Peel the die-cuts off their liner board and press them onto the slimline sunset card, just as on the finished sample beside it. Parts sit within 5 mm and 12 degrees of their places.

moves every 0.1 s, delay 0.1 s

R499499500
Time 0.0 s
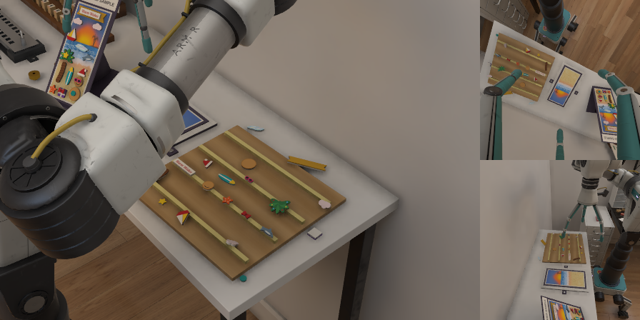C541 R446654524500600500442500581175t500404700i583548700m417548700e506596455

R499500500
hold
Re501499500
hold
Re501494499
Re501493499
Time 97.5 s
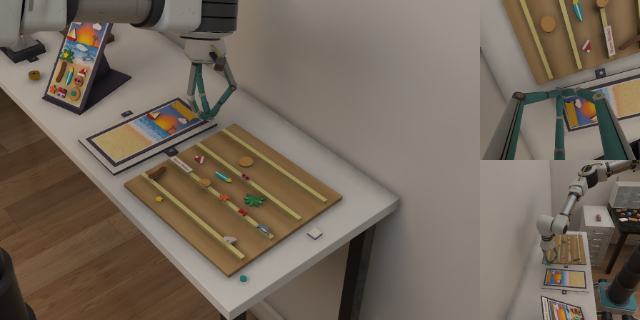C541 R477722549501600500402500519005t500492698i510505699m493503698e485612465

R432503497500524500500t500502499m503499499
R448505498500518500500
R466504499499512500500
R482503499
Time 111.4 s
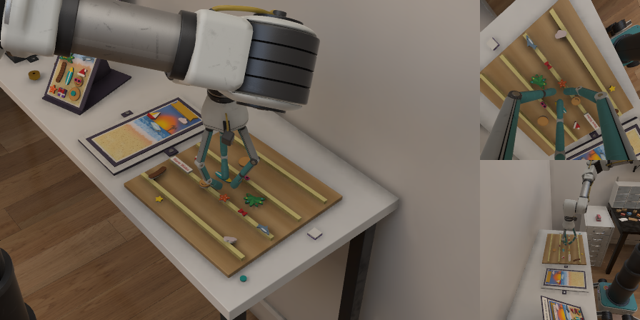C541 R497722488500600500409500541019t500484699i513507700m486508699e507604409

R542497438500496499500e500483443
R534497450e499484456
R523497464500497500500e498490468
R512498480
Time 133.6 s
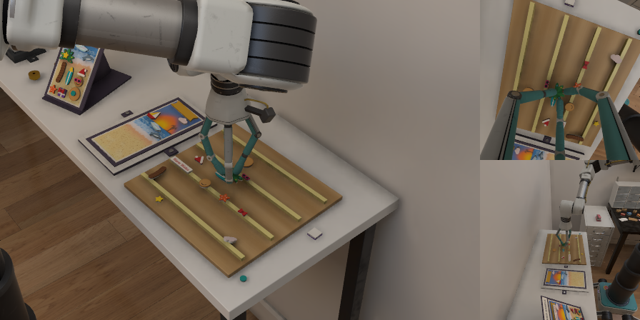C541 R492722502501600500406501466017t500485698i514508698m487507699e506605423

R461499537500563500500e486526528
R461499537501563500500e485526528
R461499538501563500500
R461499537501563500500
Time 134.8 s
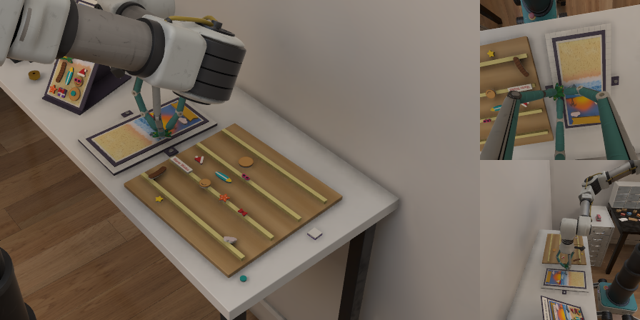C541 R456722538500600500515500599017t500485698i514508698m487507699e483630453

R463503536500561500500
R467504531500554500500e462518527
R474506524500541499500
R483506515501527499500
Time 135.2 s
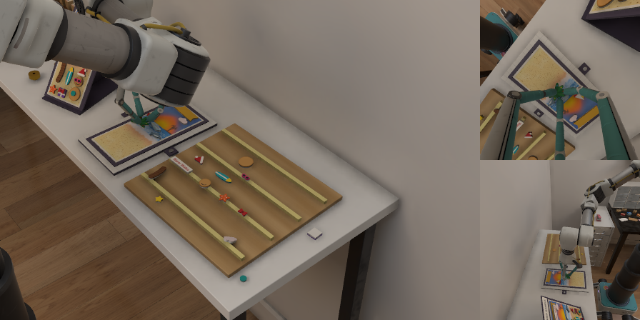C541 R445723548500600499569501573017t500485698i514508698m487507699e471636461

R491504508500514500500
hold
R498500501500502500500
hold
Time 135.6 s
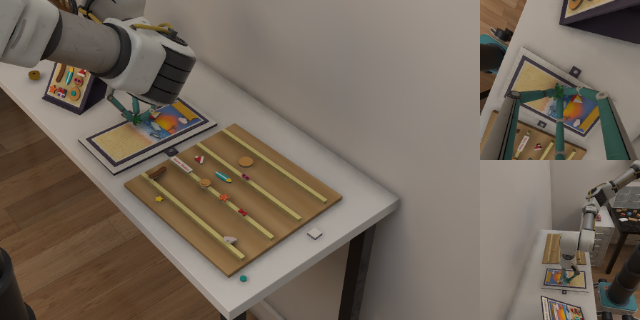C541 R444724550500600499577501564017t500485698i514508698m487507699e468637463

hold
R499501500
R500504500500501500500
R500506500500502500500
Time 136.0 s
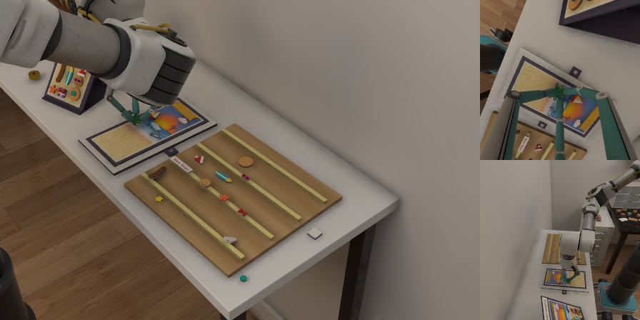C541 R443725550500600499577501564017t500485698i514508698m487507699e468638463

R500506500
R500506500
R500505500
R499504500
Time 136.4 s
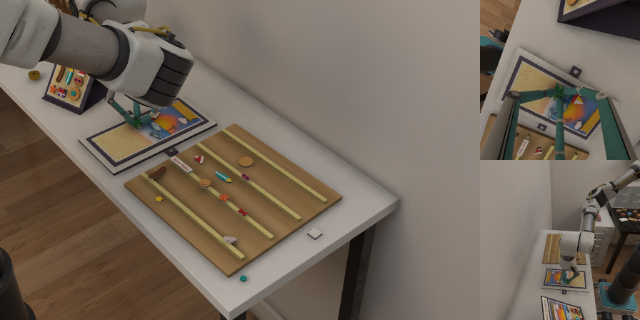C541 R444727550500600499578501562017t500485698i514508698m487507699e467639463

hold
R498501500t500506498i489494496m510494496
Rt500499500i498499499m501500499
Rt500494501i504503501m495503501
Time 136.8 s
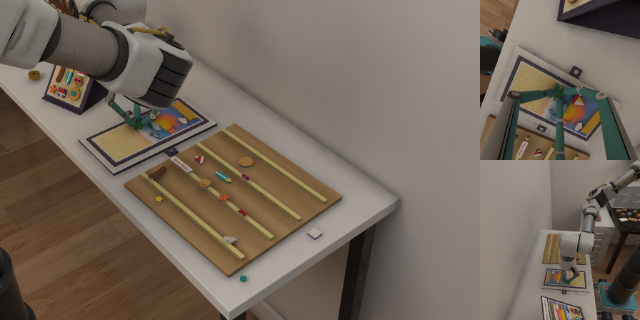C541 R444728550500600499578501562018t500485698i514507698m487507699e467639463

Rt500493501i506504501m493504501
Rt500494501
Rm497502500
hold
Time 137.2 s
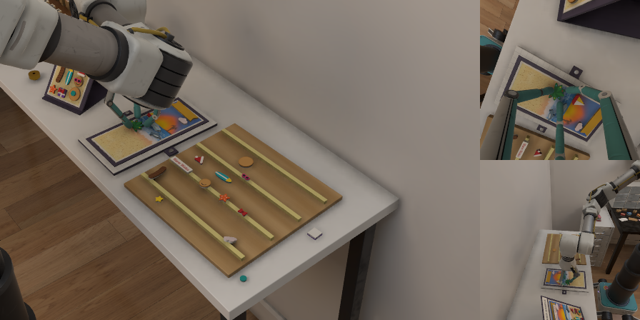C541 R444728550500600499578501562032t500478699i519511699m481511699e467639463

Ri499500500
R499497501
R499494501
R499491500
R499489500
R499491500
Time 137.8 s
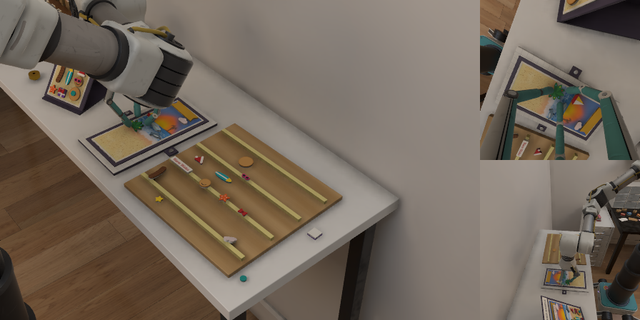C541 R444726550500600500578501562031t500478699i518511699m481511699e467638463

Ri501500500
hold
hold
R499499500
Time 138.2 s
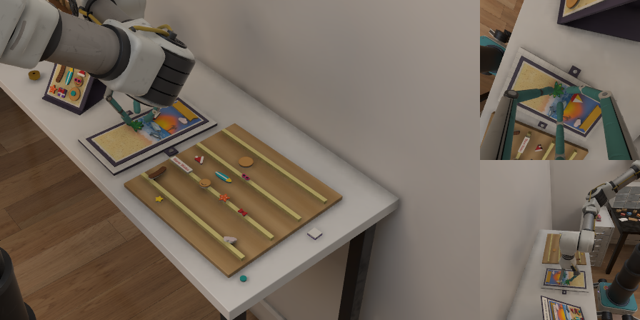C541 R444725550500600499578501562032t500478699i519511699m481511699e468638463

hold
R498499497498500500500
R497500491493500502500
R496500487490500504500
R496500485488500504500
R496501488490500504500
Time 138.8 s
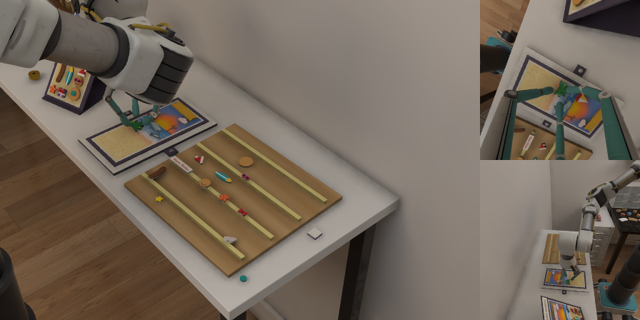C541 R443725546496600491578508562032t500478699i519511699m481511699e467637465

R497503492493500502500
R498505496
R498505498
hold
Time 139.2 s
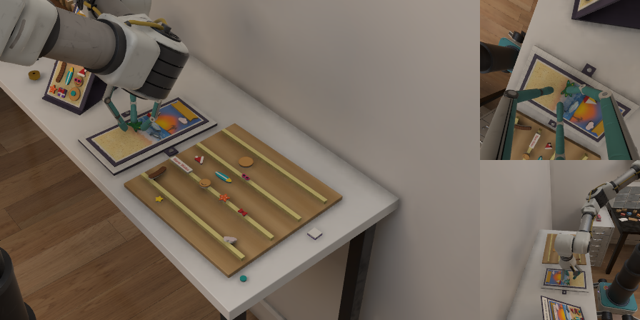C541 R442726544494599485578514561032t500478699i519511699m481511699e465637466

R498502500
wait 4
R499500500i500500501
R499501500
hold
hold
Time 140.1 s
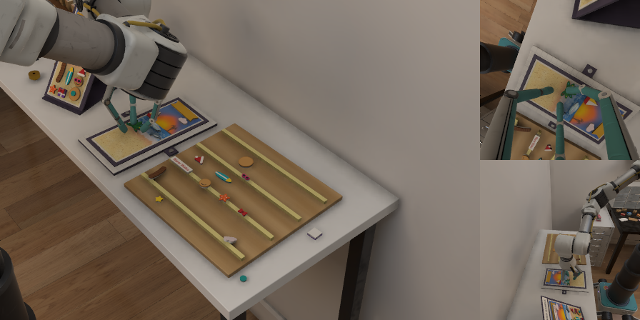C541 R442727544495599485578513561031t500478699i518510699m481511699e465637466

Ri501501501
R499502499
Ri502501501
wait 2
R499499499i502502501
R498496498i503502501
R495495495
R491496492i502501501e505500496
R491499493i499500500
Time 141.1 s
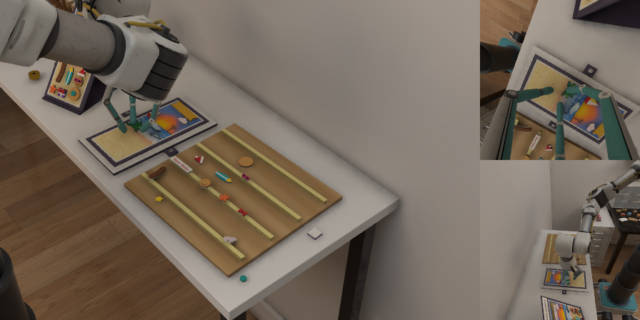C541 R442726543495599485578514561033t500478699i520512700m481511699e465638465

R494502495
R497504498i499499499
R498504499
R499502500
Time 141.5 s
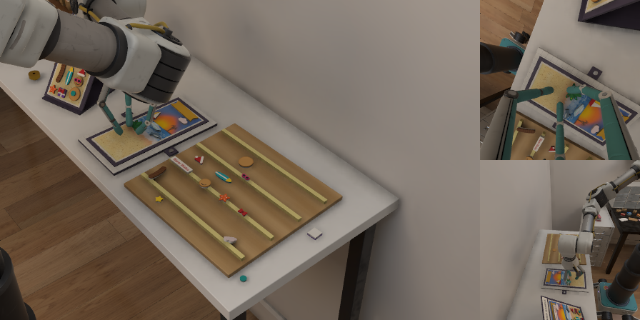C541 R440727542495599485578514561032t500478699i519511700m481511699e466638465

R500500501
R501499502
R501499502
hold
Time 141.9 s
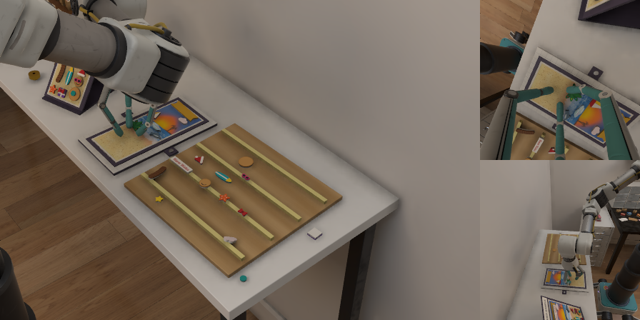C541 R440727542495599485578514561032t500478699i519511699m481511699e465638465

R500499501
R498494499i500501501
R498490500501500500500i499502501
R501490507505500498500
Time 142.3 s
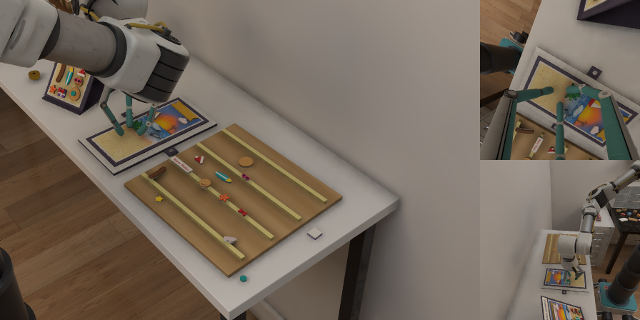C541 R441727542495599485578514561032t500478699i520511700m481511699e466638465

R505493515509500496500
R507496520512500495500i500499499
R507498520511500496500
R505499514508500497500
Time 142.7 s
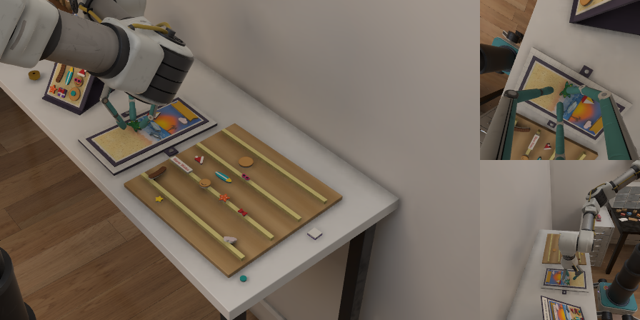C541 R443725547498600494578505562031t500478699i518511699m481511699e467638463

R502499508
hold
hold
hold
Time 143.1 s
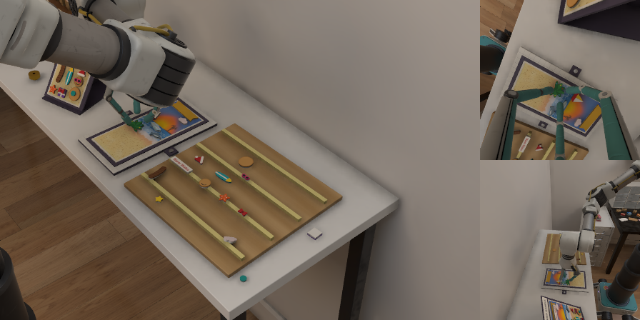C541 R444725550500600499578500562031t500478699i519511699m481511699e468638463

R502495493500496501500t500502500i499499500m502499500
R505492484499491502500t500505500i497498500m504498500
R513490466498480504500e530493475
R519492450496471506500t500501500i499500500m501499500e539490464
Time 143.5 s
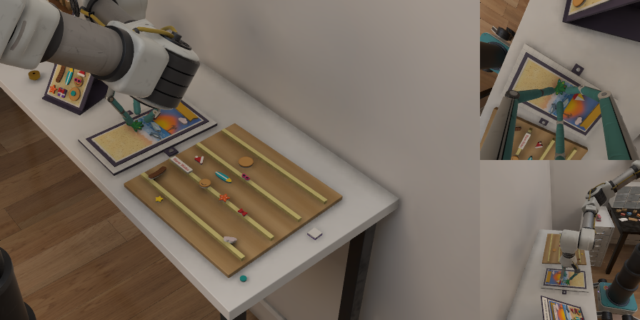C541 R445723546498600499573502569024t500482699i516509699m484510699e472637459

R525494437496464507500t500505498i494497498m506496498e544488454
R527496431496460509500t500501500i499500500m501499500e543486449
R527498429496459510500t500502500i498499500m503498500e540485447
R526500432497461510500t500505499i494497498m506497498e535484450
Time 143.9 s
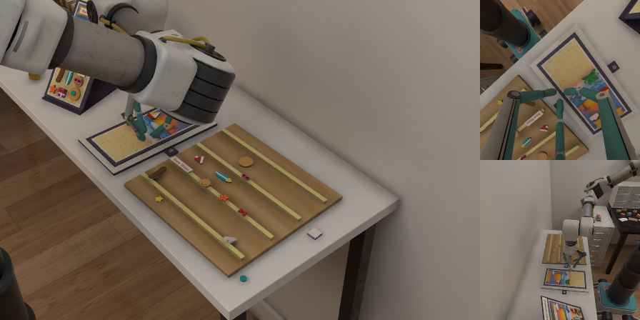C541 R453722525492599493538510592019t500484699i514508699m487508699e486633443

R520500445497468508500t500499501i501500501m499501501
R514500460498477506500
R507500478498486504500
hold
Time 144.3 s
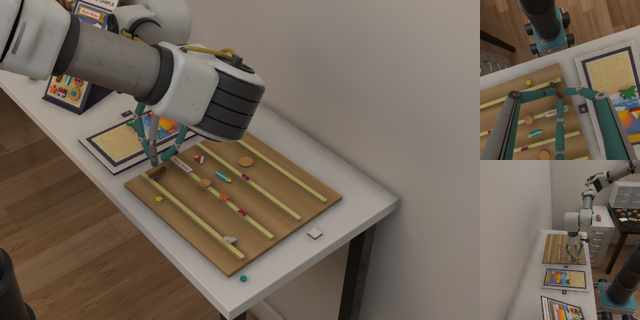C541 R459722509487598488508513599020t500483700i514508699m486508700e493630432

hold
R499499499
hold
hold
R499503500
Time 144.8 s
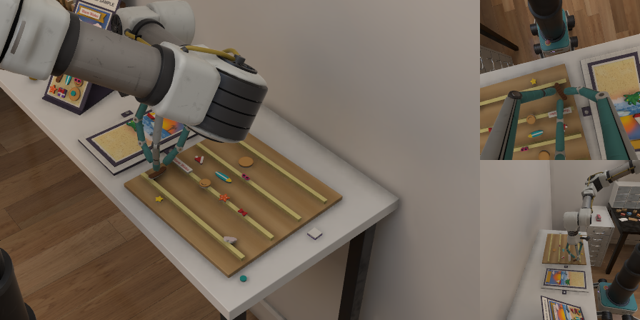C541 R459722508486598487506514599020t500483700i514508699m486508700e493630432

R500507499500499500500
R500510499
R501510498
R500510499
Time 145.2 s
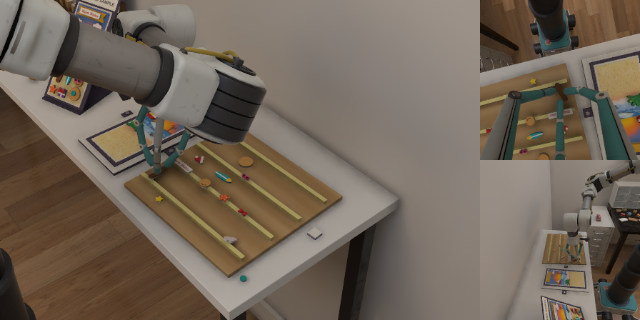C541 R460725508486598486505514599021t500483700i514508699m486508700e492631432

R499509499
R498506499
R498504499
hold
